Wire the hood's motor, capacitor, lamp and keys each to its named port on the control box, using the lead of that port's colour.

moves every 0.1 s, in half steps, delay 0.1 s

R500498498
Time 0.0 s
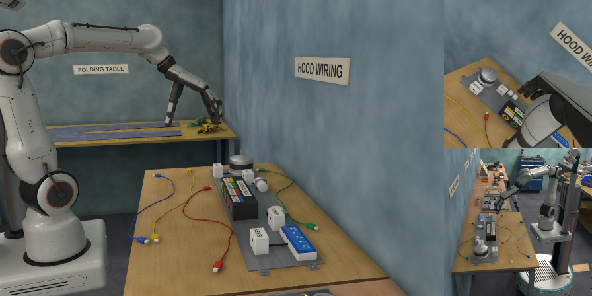C514 R474552566501600500595499530136t521485675i530648677m506649678r482650673l460647646e375495474

Ri499500500m500498500
Ri497500500m500473498r500485502l500497502
Ri494500500m501437479r501441491l502469509
Ri493500499m502425446r502417458l509424494
Rm503448440r503433425l510416453
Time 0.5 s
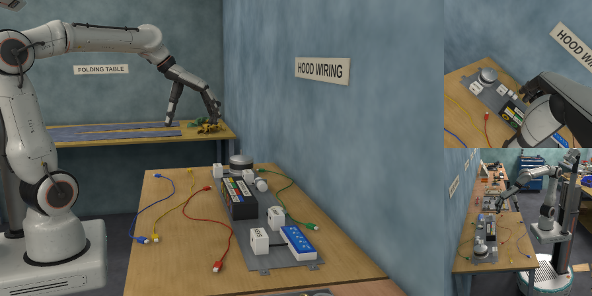C514 R474551566501600500595499530117t521484675i525648677m506597664r483604669l462623654e376495474

Rm502480460r502472437l506450436
Rl501488453
Rm500499492r501500493l500502480
Rm500500494r500500497l501501494
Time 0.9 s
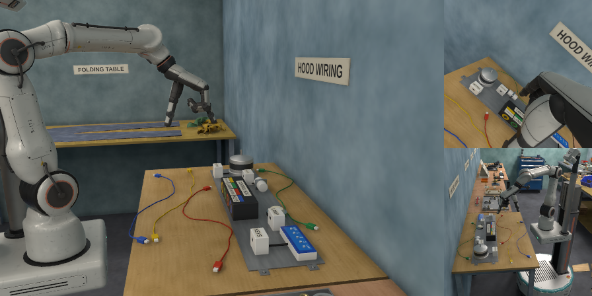C514 R474551566501600500595499530097t521484675i522643678m509562611r485557596l469554590e376495474

Rl501500497 B499505500
Rm500500498l501501498 B496517500
R498500502 B493532500
B491544500
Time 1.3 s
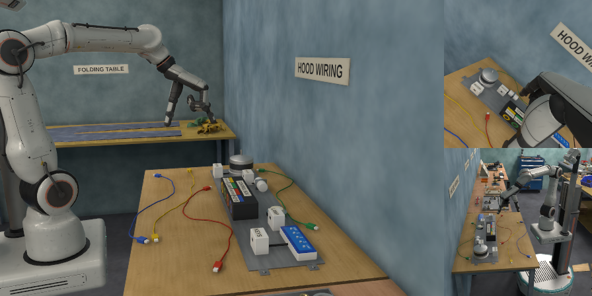C514 R472551570500600501595500530097t521484675i522643678m509562606r486557594l470555585e372495481

B489551500
B489553500
B490547500
B492537500
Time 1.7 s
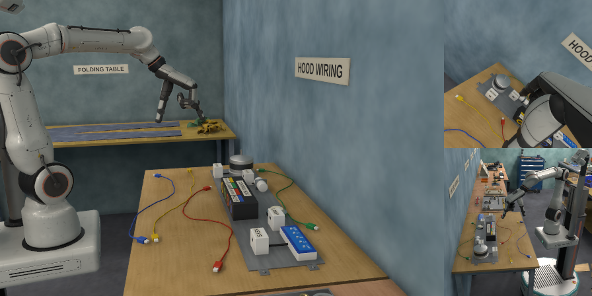C514 R460552590501600500595499530097t521484675i522643678m509562605r486557594l470556584e361495501

B495523500
hold
hold
hold
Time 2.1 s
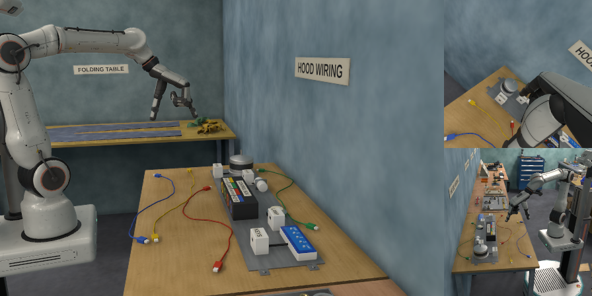C514 R456552598501600500595499530097t521484675i522643678m509562605r486557594l470556584e358495506

hold
hold
hold
hold
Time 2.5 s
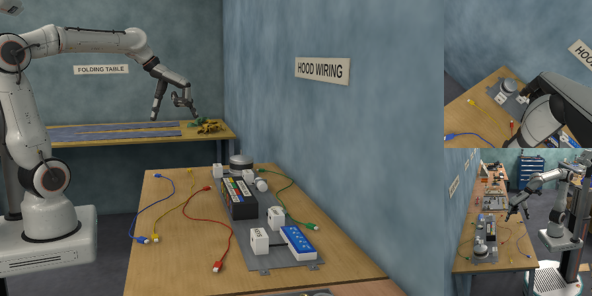C514 R457552597501600500595499530097t521484675i522643678m509562605r486557594l470556584e358495506

R496510501500496502500t500501500i500501500
R493524505499490504500t500506501i500495500
R488542510501482506500t500511501i500490500
R481556515503476509500t500515501i500488500
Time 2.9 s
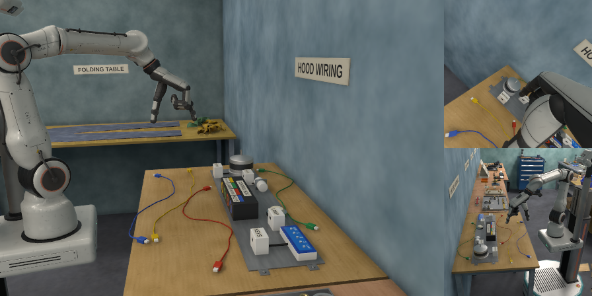C514 R455557599498600500593502537087t522491676i522637678m509562605r486557594l470556584e358495506

R474574520504470511500t500513501i500489500
R472586522506466511500t500512500i500488500
R470594523509466510500t500511500i500489500
R467596525509470508500t500510500i500489500
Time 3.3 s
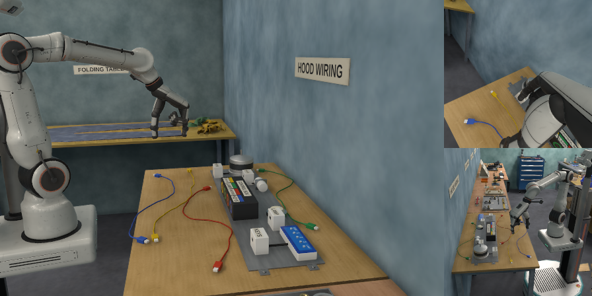C514 R449575604490599501580508559062t522508677i522621678m509562605r486557594l470556584e359495508

R465594527511472506500t500510500i500489493
R463594528512474504500t500509498i500488487
R458592531512474502500t500509495i502488480
R453586537510476500500t500509489i502489486
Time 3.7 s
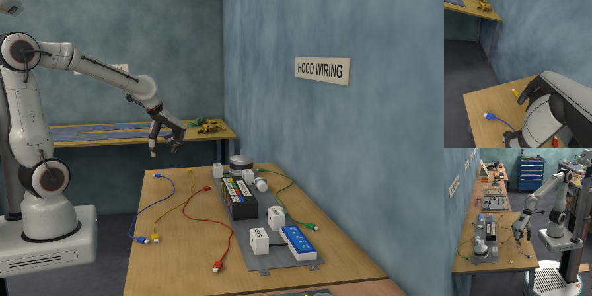C514 R440596612486599504566506575040t522521675i523603664m509562605r486557594l470556584e364494512

R456574535509480495500t501509483i502490493
R460562532509482495500t500505488i500496499
R472548520507490497500t501507490i500496500
R489534506504496499500t501510495
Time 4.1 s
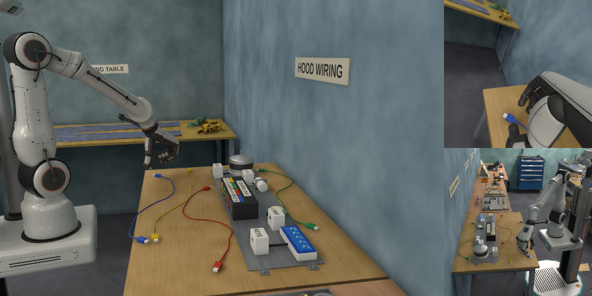C514 R433610619489599506556501583026t523531658i524595657m509562605r486557594l470556584e368494517

R496518499t500501501i501497499
Rt500504500i501491497m500500497r500501497l500500497
Rt501499499i500499500m500501500r500500501l500499500
Rt501506497m500500501r500500501
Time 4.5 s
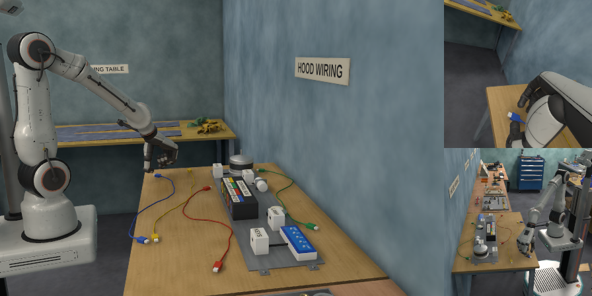C514 R432613619489599507555500583017t523537656i525589655m509562603r486557592l470556583e369494518

hold
Rm500500501
R498498498l501501500
hold
hold
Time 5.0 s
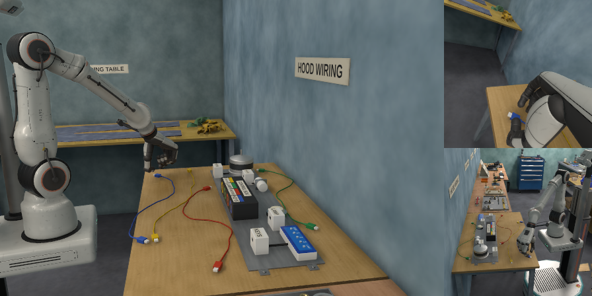C514 R432613619489599508555500583015t524541654i524592657m509562605r486557594l470556584e369494518

R500498498
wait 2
R507508493
R514518490
R512524492
R505522497
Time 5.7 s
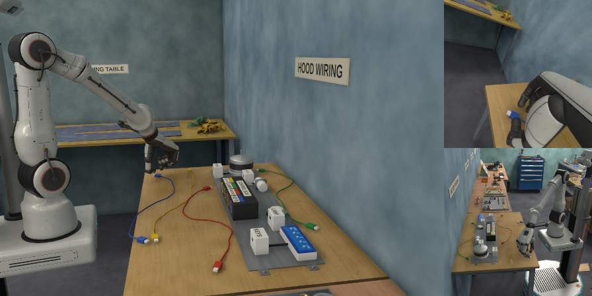C514 R434615618489599507555500583015t524541654i524592657m509562605r486557594l470556584e371494520

R500518498
R498512498
R498506498
hold
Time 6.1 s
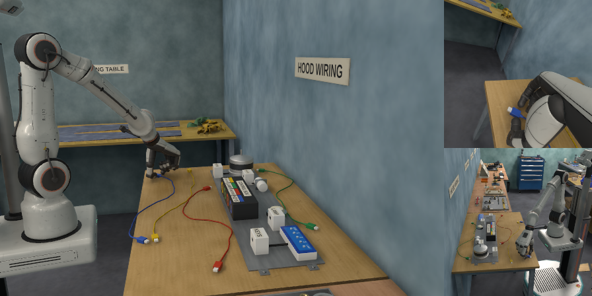C514 R434619618488599507555500583015t524541654i524592657m509562605r486557594l470556584e372495522

hold
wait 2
R500500500
hold
R500500498
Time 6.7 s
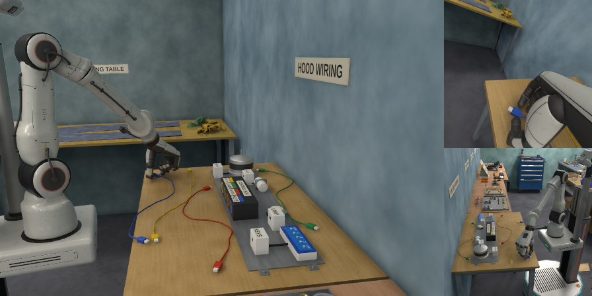C514 R434620618489599507555500583015t524541654i524592657m509562605r486557594l470556584e372495522

hold
hold
R498500498
R498502498
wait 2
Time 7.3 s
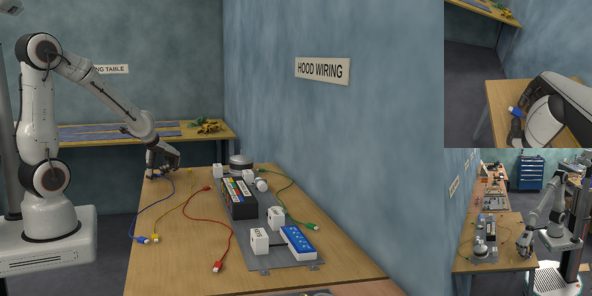C514 R434620618489599508555500583015t524541654i525592656m509562605r486557594l470556584e372495522

Rt500502500i500497500
Rt500504500i500495500
R500500498
Rt500503500i500495500
Rt500502500i500495500
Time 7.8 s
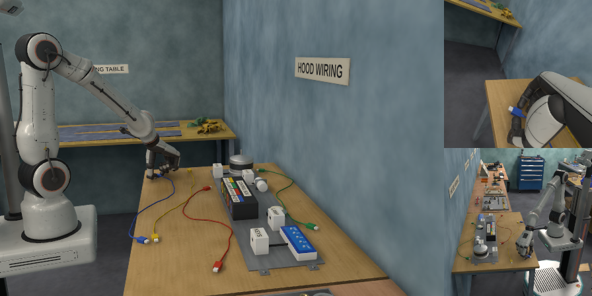C514 R434620618489599508555500583008t524545654i525588656m509562605r486557594l470556584e373495522

Rt500502500
Rt500503500i500495500
Rt500503500i500495500
Rt500499500i500499500
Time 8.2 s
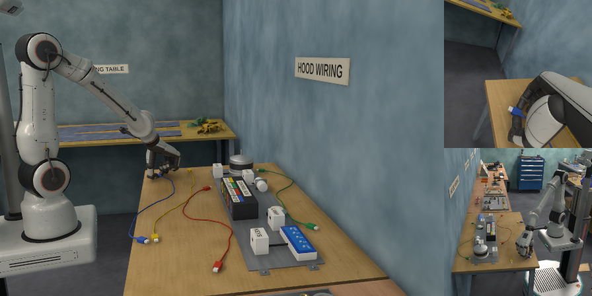C514 R434620618489599508555500583004t524547655i525583657m509562605r486557594l470556584e373495522

Rt500501499i500499499m500500499r500500499l500500499
Rt501503498i501498498m500499495r500500496l500500496
Rr500500496l501500496
Rt501504499i501496499m500500495r500500496l501501496
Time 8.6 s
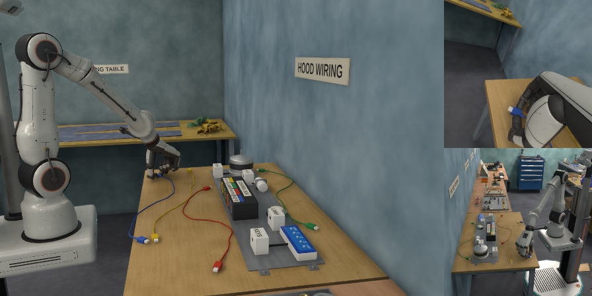C514 R434620618489599508555500583003t524547654i526583656m509561601r486557590l470556581e373495522

Ri500497499m500500495r500500496l501501496
Rr500501496
Ri500497499m500500496r500501496l500501497
R500494498t501506498i501494498m500501497
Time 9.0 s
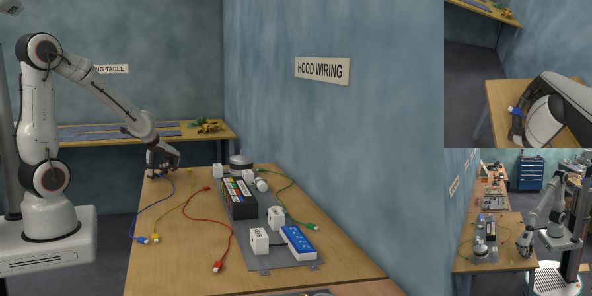C514 R434620618489599508555500583003t525548654i526583656m509561596r486557585l470557577e373495522

R501480496502502502500t501512495i502488494m500502498r500502498
R506468489501506504500t502518492i503483491m500502498r500502498l500501498
R515460474501514506500m500501497r499501497
R523460459502524511500t502518492i503483491m500501497r499501497l500501498
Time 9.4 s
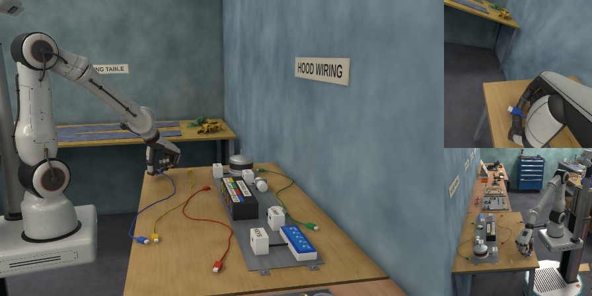C514 R435614615486599509560501580003t525549654i526582656m509563592r486559582l469559574e369494518

R527462450502530512500l500501498
R529470446500534514500m500501498r500502498
R532478444497534516500
R532484444497534516500
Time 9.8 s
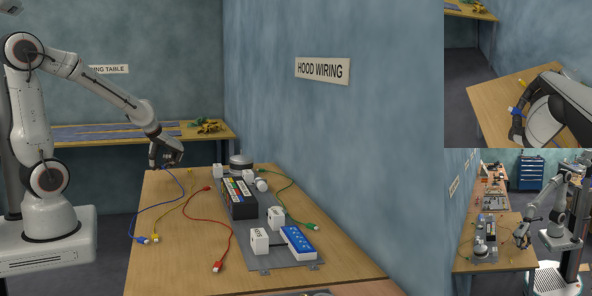C514 R441607604479596515577507563003t524549654i525582657m509564589r486561580l469560573e363494513

R532490443495534515500
R530494442493534515500
R530496444494534513500
R532498444494536513500
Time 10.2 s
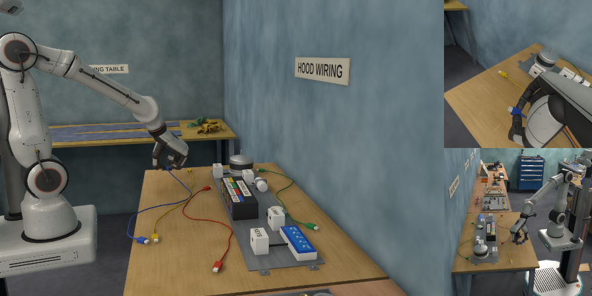C514 R448605592472594520589518541003t524549654i525582657m509564589r486561580l469560572e360495512

R530500444492536513500
R529500446490534511500
R529500448490534509500
R529500446492536509500
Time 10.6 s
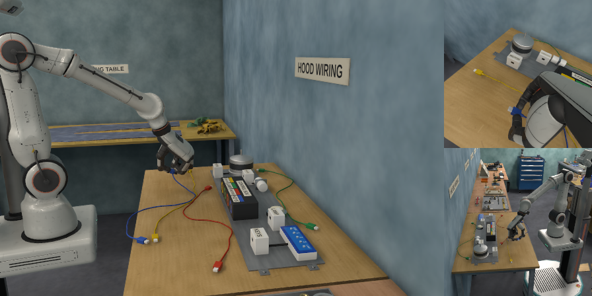C514 R454605581470592524595528514003t524549654i526582657m509564589r486561580l469560572e360495512

R527500446492534509500
R527502446490534509500
R529502446490536509500
R529500446491536507500
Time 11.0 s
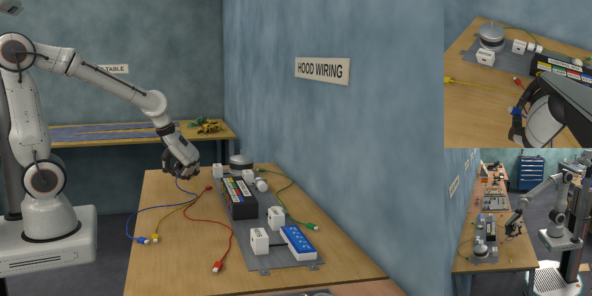C514 R460605569470591528593534487003t524549654i526582657m509564589r486561580l469560572e361494514

R527500448489536504500
R527500450489536502500
R527500450489536502500
R527500448488536502500
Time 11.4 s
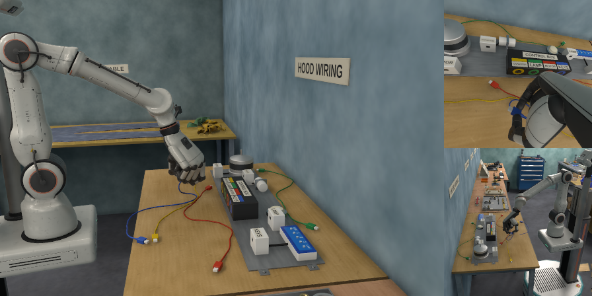C514 R467605558476592531585535460003t524549654i526582657m509564589r486561580l469560572e363494515

R527500448488536500500
R527500448488536498500
R527500450488536498500
R527502450486536498500
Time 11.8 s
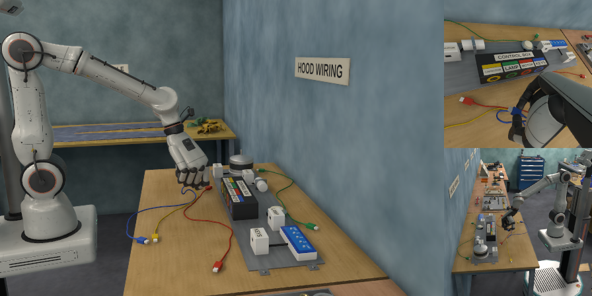C514 R473605547485594529570531436003t524549654i526582657m509564589r486561580l469560572e367494516

R529502448487536496500
R527500450487534494500
R527500450487534494500
R527504450485536491500
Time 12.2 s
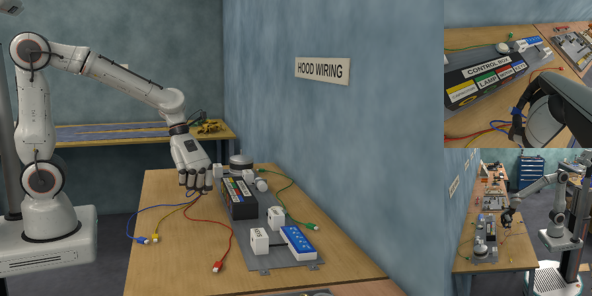C514 R480605536495597524551523417003t524549654i526582657m509564589r486561580l469560572e372494518

R527506450483534491500
R526508452483534491500
R526512454484532489500i504482490
R526520456484530489500
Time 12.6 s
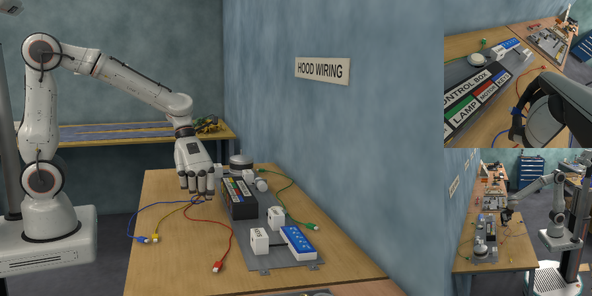C514 R487607524507599513529510405003t524549654i526582657m509564589r486561580l469560572e379495520

R527524462483526491500
R527526470485522493500
R529522483488514496500
R523514494494506497500
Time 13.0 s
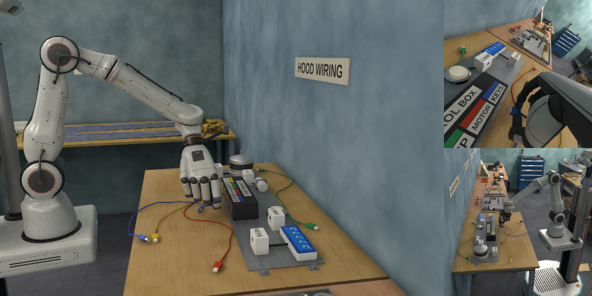C514 R493612517513599501513499401002t524550654i530582657m509564589r486561580l469560572e390498523

R511506498
hold
hold
Rt504517492
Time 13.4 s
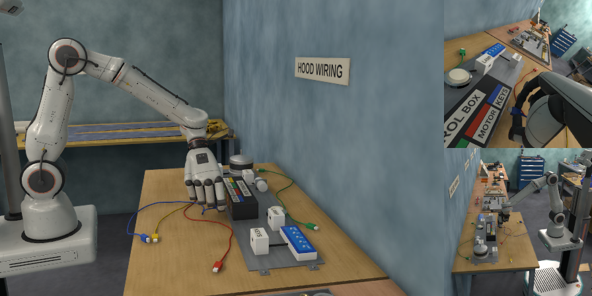C514 R495613517514599500512499401002t524550654i530582657m509564589r486561580l469560572e392498524

hold
hold
hold
R507498497499514504500
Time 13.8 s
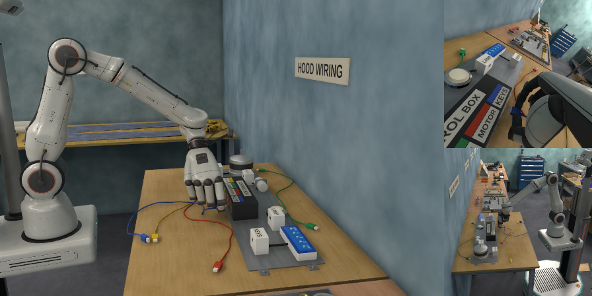C514 R495613517514599500513499401002t525549654i530582657m509564589r486561580l469560572e392498524

R513500496499526506500
R514502498499518506500
R508500499
R504498499
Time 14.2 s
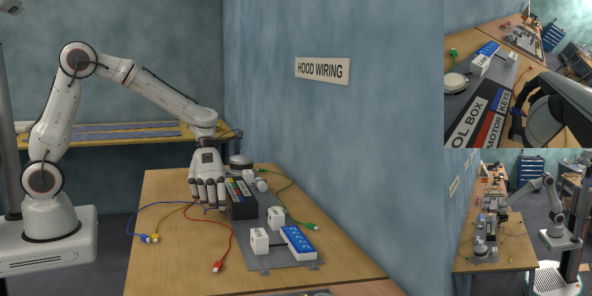C514 R498613516510599498500498400002t525549654i530582657m509564589r486561580l469560572e399501525

R504498499
R506500501500502500500
R506498501
R506498501500502498500t505517492i500482489
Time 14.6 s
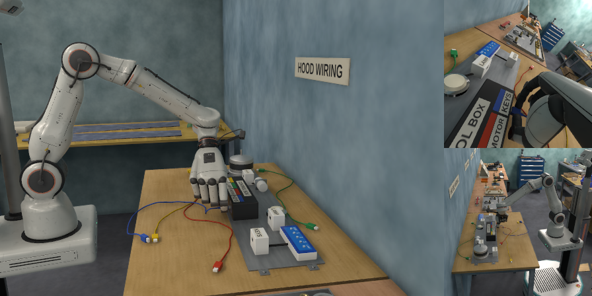C514 R499613516510599498499498400002t525549654i530582657m509564589r486561580l469560572e401501526

R508498501500502498500
hold
Ri492481488
R509498506500498500500
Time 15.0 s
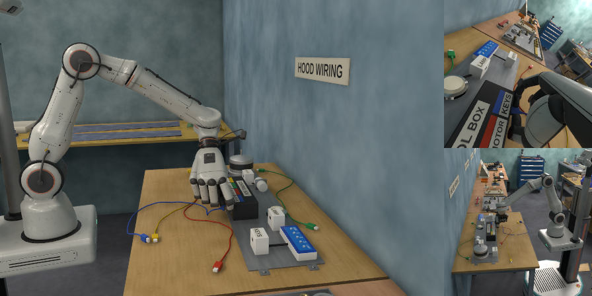C514 R499613516511599499497499400002t525549654i534581657m509564589r486561580l469560572e401501526

R506498503
Rt506519492i503484491
R501500496500498500500
R505500497502494500500
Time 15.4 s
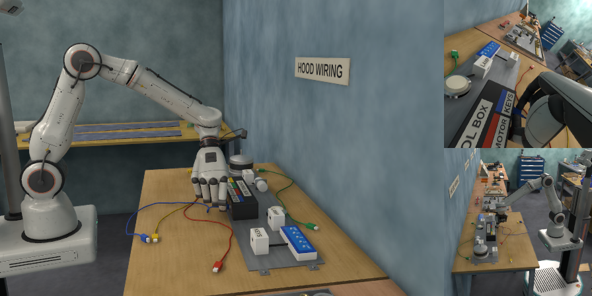C514 R500613517511599498499499400003t525548654i526581656m509564589r486561580l469560572e401502526

R507500495502488500500
R511498496
R512498498
hold
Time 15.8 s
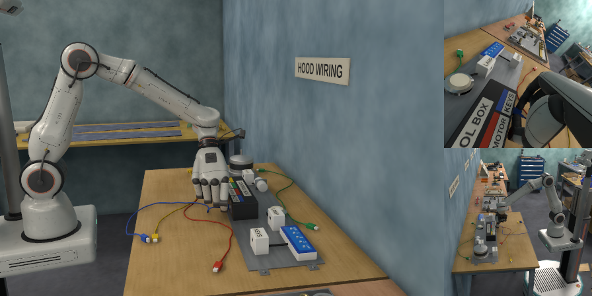C514 R500613517510599500504499400003t525548654i526581656m509564589r486561580l469560572e400501525

R511498498
hold
hold
R512498498502496500500
R517498497504494501500
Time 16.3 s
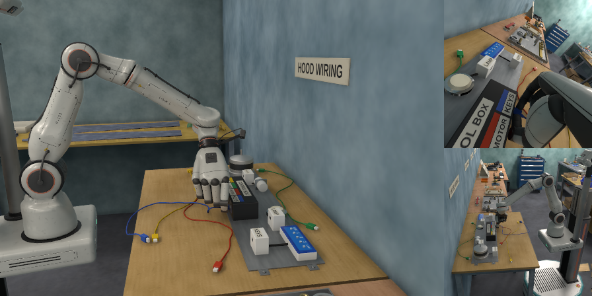C514 R500613517511599500505500400003t524548654i526581656m509564589r486561580l469560572e400501525

R519498497
R518498499502498500500t503519491
hold
R516498501
